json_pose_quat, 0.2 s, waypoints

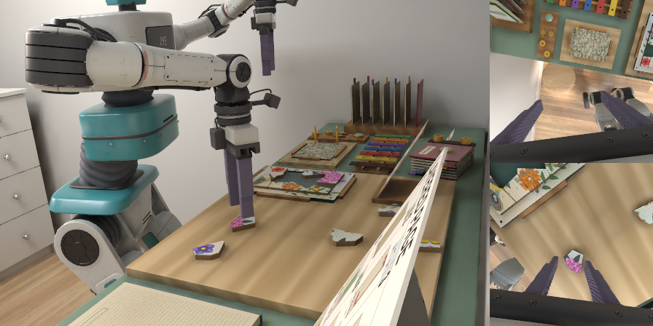R 364 -297 860, 0 0 -100, 48 -88 0, 58. L 370 328 1054, 0 0 -100, 0 -100 0, 128. Base. Camera 518 -1116 1203, -16 94 -30, 99 15 -7
{"right": {"position": [0.364, -0.297, 0.860], "rotation": [0.001, -0.969, -0.248, 0.000], "gripper": 0.058}, "left": {"position": [0.370, 0.328, 1.054], "rotation": [0.000, 1.000, 0.000, 0.000], "gripper": 0.128}, "base": [0.000, 0.000, 0.000]}

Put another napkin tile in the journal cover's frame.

{"right": {"position": [0.363, -0.299, 0.852], "rotation": [-0.002, -0.968, -0.251, 0.002]}}
